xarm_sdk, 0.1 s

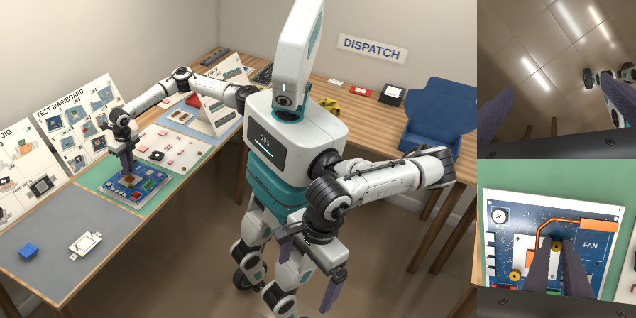R 459 -490 56, 0 0 -100, -89 -46 0, 17. L 362 447 415, 0 0 -100, 0 -100 0, 128. Base. Camera 767 748 1146, -44 -63 -64, -84 54 5
right.set_servo_cartesian([459.0, -489.9, 55.7, 180.0, 0.1, -62.6])
right.set_gripper_position(110)
left.set_servo_cartesian([361.7, 446.8, 415.0, 180.0, 0.0, 0.1])
left.set_gripper_position(850)
base.move(0.0, 0.0, 0.0)

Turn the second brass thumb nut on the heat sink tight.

right.set_servo_cartesian([459.0, -489.9, 55.6, 180.0, 0.1, -90.1])
right.set_gripper_position(0)
left.set_servo_cartesian([361.8, 446.9, 415.2, 180.0, -0.1, 0.1])
base.move(0.2, 0.0, 0.0)
